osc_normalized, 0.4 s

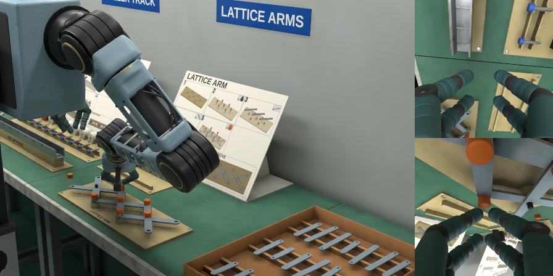R 303 49 72, 43 57 -71, -79 61 1, 5, tips 18 -8 131, 19 13 131, -19 9 131, -19 -9 131. L 328 335 131, 2 -14 -99, 100 9 0, 23, tips 19 20 131, 19 -20 131, -19 -20 132, -19 20 131. Base. Camera -491 -1167 662, 63 70 -32, 74 -67 1

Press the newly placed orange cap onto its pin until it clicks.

[-0.006, 0.000, -0.039, 0.000, 0.000, 0.000, 1.00, 0.000, 0.010, -0.001, 0.000, -0.034, 0.000, 0.000, -0.019, 0.000, 0.000, 0.016, 0.000, 0.000, 0.000, 0.000, 0.000, 0.000, 0.000, 0.58, 0.000, 0.000, 0.000, 0.000, 0.000, 0.000, 0.000, 0.000, 0.000, 0.000, 0.000, 0.000, 0.000, 0.000, 0.000]
